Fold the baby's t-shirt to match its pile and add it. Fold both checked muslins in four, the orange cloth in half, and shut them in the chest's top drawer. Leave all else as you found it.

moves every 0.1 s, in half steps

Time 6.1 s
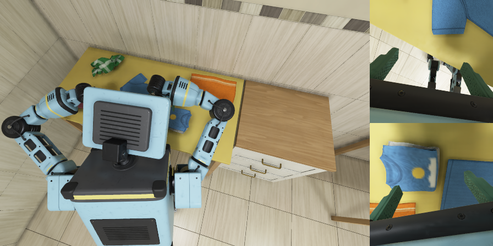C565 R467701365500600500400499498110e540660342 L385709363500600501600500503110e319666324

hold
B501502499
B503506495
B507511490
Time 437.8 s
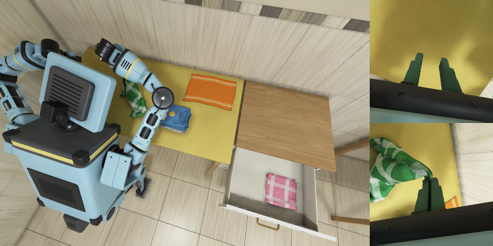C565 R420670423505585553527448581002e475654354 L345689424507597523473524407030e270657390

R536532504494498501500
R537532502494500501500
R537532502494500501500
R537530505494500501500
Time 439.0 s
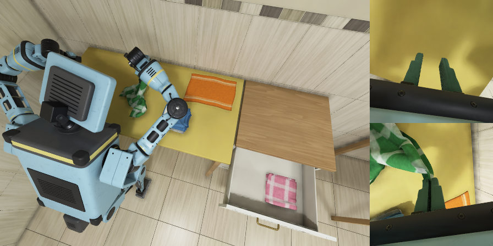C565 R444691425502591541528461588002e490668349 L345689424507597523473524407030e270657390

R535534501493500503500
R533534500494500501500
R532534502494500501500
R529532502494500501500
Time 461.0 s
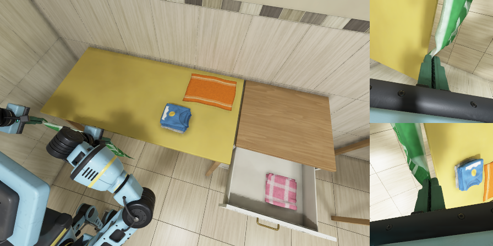C565 R416668309511593536526462589002e461655246 L333668334507593537473538411003e259646300

B505500500
B513500500
B523500500
B533500500
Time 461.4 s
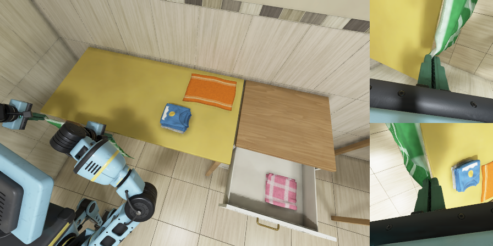C565 R418668315511593536526462589002e463655251 L335667340507592537473538411003e261646306

B542500500
B549500500
B555500500
B560500500
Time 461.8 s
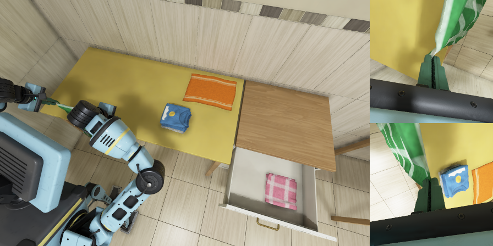C565 R424668337511593536526462589002e469655271 L342667362507592537473538411003e266646326

B564499500
B567499500
B568500500
B567500499
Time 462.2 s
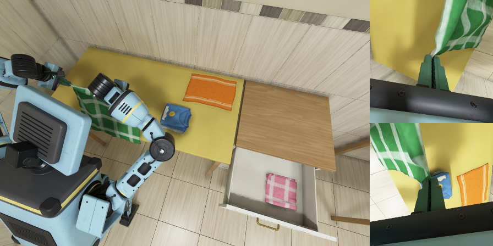C565 R433668366510593536526462589002e477655299 L350668391507593537473538411003e275646353

B566500499
B563500500
B558500500
B552500500
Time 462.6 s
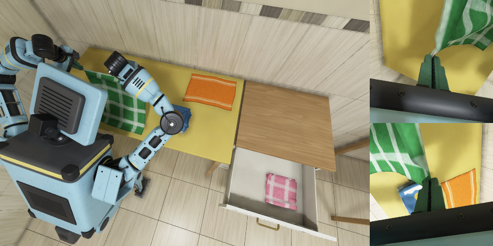C565 R441668392511593536526462589002e485655326 L358668417507593537473537411003e283646380

B545500500
B538500500
B529499500
B520499500
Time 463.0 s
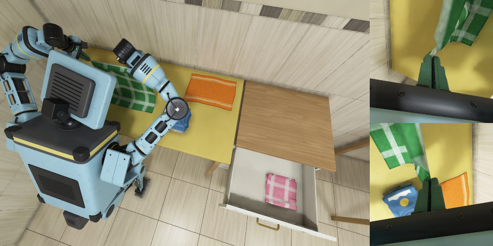C565 R445668407511593536526463589002e490655342 L363668432507593537473537411003e288646397

B510500500
hold
hold
hold
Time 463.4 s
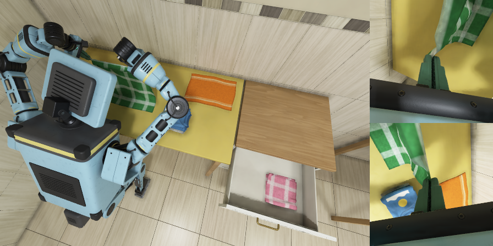C565 R445668407511593536526462589002e491655345 L363668432507593537473538411003e289646399

hold
hold
hold
hold
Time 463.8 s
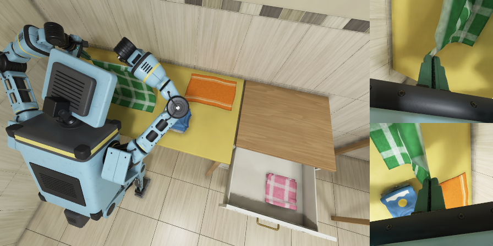C565 R445668408511593536526462589002e491655345 L363668432507593537473538411003e289646399

hold
hold
hold
hold
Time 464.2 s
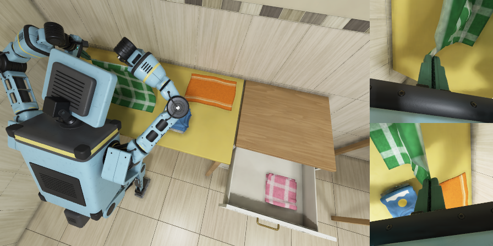C565 R446668408511593536526462589002e491655345 L363668433507593537473538411003e289646399

hold
hold
hold
hold
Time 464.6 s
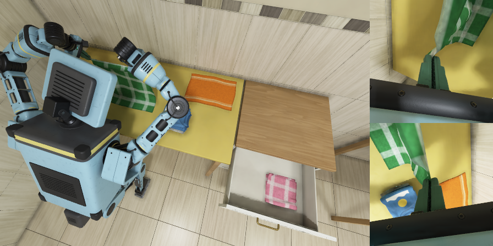C565 R446668408511593536526462589002e491655345 L363668433507593537473538411003e289646399

hold
hold
hold
hold
hold
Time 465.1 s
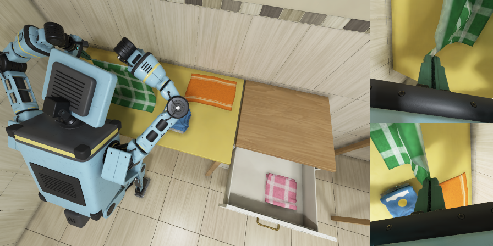C565 R446668408511593536526462589002e491655345 L363668433507593537473538411003e289646399

R506514516501500498500 L504514517501500498500
R511530531500500496500 L506528530
R513538539500500496500 L508536539501500498500
R514536538500500496500 L508536539502500497500
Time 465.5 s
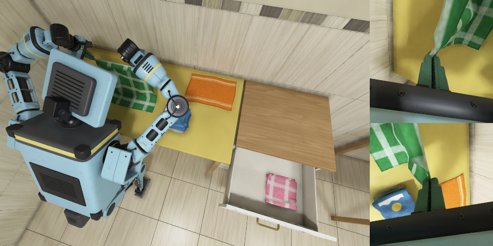C565 R448674414513592537525461589002e491658347 L365674439508592538474539412003e289649401

R513534535502500497500 L508534536
R513534535502502497500 L506534535502500497500
R514534538500500496500 L508536536
R514536538500500496500 L508534536502500497500
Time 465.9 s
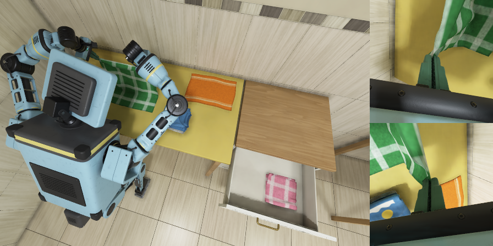C565 R451682422516591537524460588002e490662350 L366681447510592539474540412003e290654404

R513536535502500497500 L509534534e505514508
R514536533504500498500 L509534534e507512507
R514534533 L508534536503500499500
R513536535503500499500 L508536536
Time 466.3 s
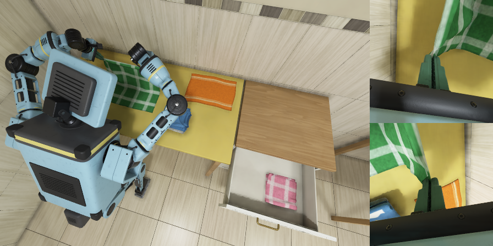C565 R453690430517591539524458588002e490666352 L368689455511591540475542413003e292657406

R513536535 L506536535503500499500
R513538535503500499500 L506536535
R513538535 L506536535503500499500
R514540533 L508536536
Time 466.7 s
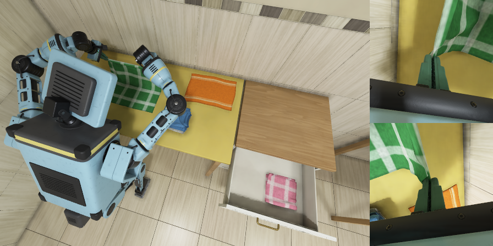C565 R456698438516590540524457587002e489670355 L370697463512590541475543413003e294662408

R515540536 L507538538503500499500
R514540533501500498500 L507538538
R510536518 L504538534e516514508
R504534498498502499500 L502536523e507512504
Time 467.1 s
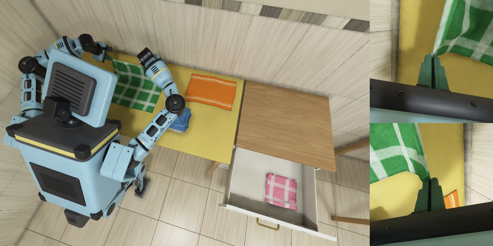C565 R457707443516590540523457587002e487675357 L372705470512590542475544414003e298666411

R497526472494502501500 L496530495497500501500e494508501
R490522453494502501500 L488528471494500501500
R487516446494502501500 L482522458493498503500
R488512445492500502500 L481516452493498503500
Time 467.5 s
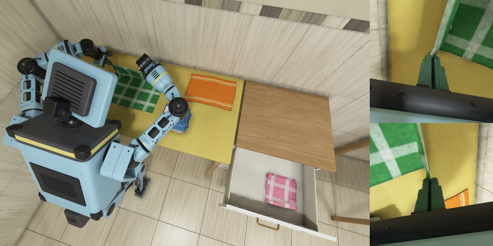C565 R455711434515592537524460588002e491677354 L370711464511592539474540412003e295668410

R490510446492500502500e519498481 L482512450493500503500
R489510447493502500500e516492479 L480512449493500503500
R489512447492502502500e515498484 L480512449493498503500
R489516447492502502500 L482514450492498505500
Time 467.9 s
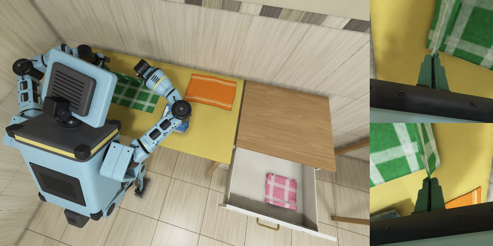C565 R452714423514594532525465590002e495677350 L367714453510593534474536410003e289669409

R489520450492502502500 L483518453492500505500
R489524450492500502500 L483522456492500502500
R490526453493500500500 L482526458492498502500
R490530453493502500500 L482530458492498505500
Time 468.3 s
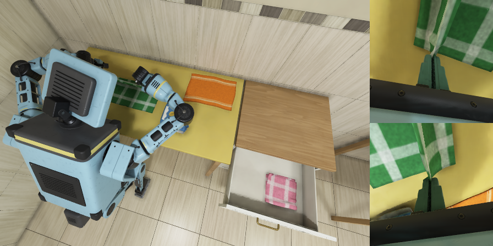C565 R449719413513595528525470592002e498679347 L364719443509595529474530408003e285670408

R491532456492502502500 L484532459492500505500
R491534459492500502500 L485532461493500503500e486506496
R493536460493500500500 L485534461493500503500e486506496
R493538462493502500500 L486534462493500503500
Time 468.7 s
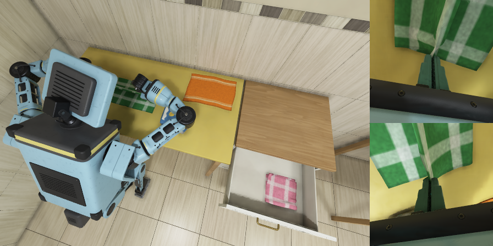C565 R446727404511597523526474593002e500683345 L362727435508597524473525407003e282673408

R493538462493502500500 L485536464493498503500
R493540462493500500500 L486538467495498504500
R492540464 L487540468496500502500
R493538467496502500500e509510489 L488538471496500502500
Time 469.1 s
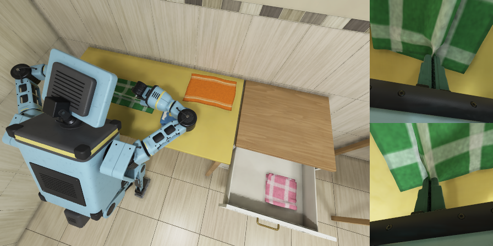C565 R444736397511597520526478594002e501687343 L359735428507598521473522406003e280676407

R497524479 L490524482
hold
hold
hold
hold
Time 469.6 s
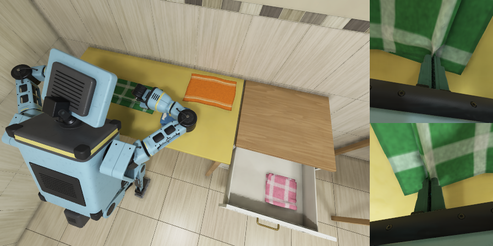C565 R443738395511598519527479594002e502687342 L359737426506598520473521406003e279677407

R499500490494500501500 L495500497496500502500
R495502482492500502500 L494502491492500505500
R491504480492500502500 L493504488491500503500
R491502480492500502500 L492502490491500503500
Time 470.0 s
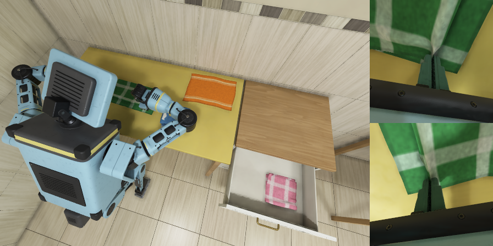C565 R442738392509599514527484595002e502688343 L358738424505599515472515405003e279678407

R495502485493502500500
R500502493 L497500498
R502502497498500499500
hold
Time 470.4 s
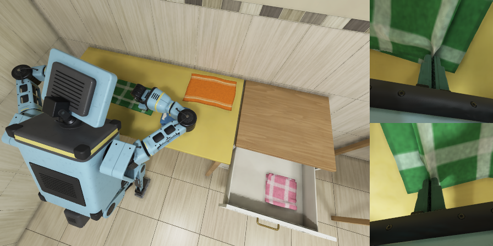C565 R441738391509599513527485595002e501688343 L358738424504599513472514405003e279678407

R502502497498500499514 L498500499500498500513
R500502493 L496500495
R498500489500500500520 L495500490499500502527
R495498485 L495498485
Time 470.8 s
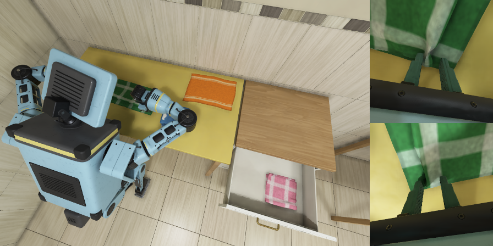C565 R441739389509599512527486595032e502688343 L357738422504599513472513405032e279678407

R495500485500500500504 L496498483502500501510
R498500489 L497500486
R499500494 L497500491500500500500
hold
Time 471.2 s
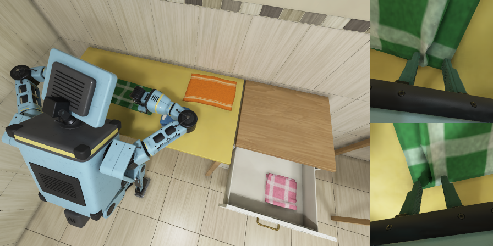C565 R441739387509599512527486595034e502688342 L356738420504599514472514405040e278678407

R498496499 L499496497
R498480499 L499482497
R499462497 L498464496e494476494
R499454494 L498454496
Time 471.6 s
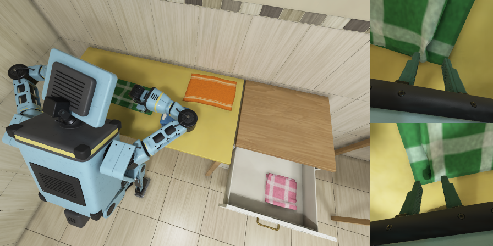C565 R440733387509599512527486595034e502686342 L356733419504599514472514405040e277676406

R499450494 L498450496
R498450496 L499450497
R499454497e498472499 L499454497
R499472497 L499472497
